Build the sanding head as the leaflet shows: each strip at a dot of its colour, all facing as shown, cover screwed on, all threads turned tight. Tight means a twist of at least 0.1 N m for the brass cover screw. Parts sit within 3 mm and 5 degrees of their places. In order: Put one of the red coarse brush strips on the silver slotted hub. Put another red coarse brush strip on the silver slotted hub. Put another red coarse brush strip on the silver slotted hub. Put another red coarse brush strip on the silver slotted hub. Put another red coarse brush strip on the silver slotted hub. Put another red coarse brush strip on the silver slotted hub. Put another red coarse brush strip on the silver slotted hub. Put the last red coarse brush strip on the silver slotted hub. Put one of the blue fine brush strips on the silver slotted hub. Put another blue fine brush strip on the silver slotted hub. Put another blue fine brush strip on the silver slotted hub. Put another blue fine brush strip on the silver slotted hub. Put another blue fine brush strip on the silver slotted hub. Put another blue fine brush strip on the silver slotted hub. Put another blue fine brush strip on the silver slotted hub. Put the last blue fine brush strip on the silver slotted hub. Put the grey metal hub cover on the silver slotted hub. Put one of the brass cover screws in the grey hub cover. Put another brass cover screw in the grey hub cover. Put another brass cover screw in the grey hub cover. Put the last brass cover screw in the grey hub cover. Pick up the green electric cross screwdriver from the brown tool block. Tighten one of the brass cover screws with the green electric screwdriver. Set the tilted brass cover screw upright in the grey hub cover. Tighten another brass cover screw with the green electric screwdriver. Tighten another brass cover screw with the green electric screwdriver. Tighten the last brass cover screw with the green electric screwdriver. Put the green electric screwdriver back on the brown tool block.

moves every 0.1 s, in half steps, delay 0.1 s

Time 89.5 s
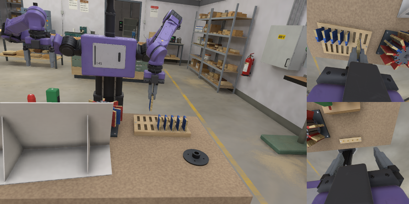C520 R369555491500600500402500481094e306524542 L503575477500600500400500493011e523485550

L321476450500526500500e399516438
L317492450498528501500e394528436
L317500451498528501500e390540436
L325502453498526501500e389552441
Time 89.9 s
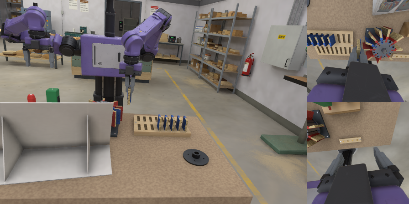C520 R368555491500600500402500481094e306524542 L475568468501600501400501508011e507486541

L335506456498524501500
L363520464497520503500
L395534473497516503500
L438540484
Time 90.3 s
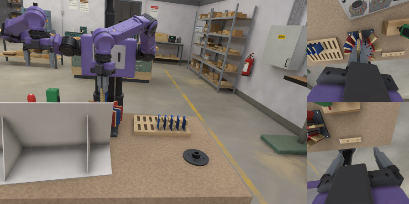C520 R368555491500600500402500481094e306524542 L447569461501600501402501522011e489496531

L472536491
L492524497
L499512498
hold
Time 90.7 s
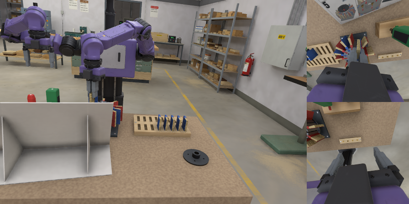C520 R368555491500600500402500481094e306524542 L439575459500600500403500526011e483501528

hold
hold
hold
L503502501
L503504501501500497500
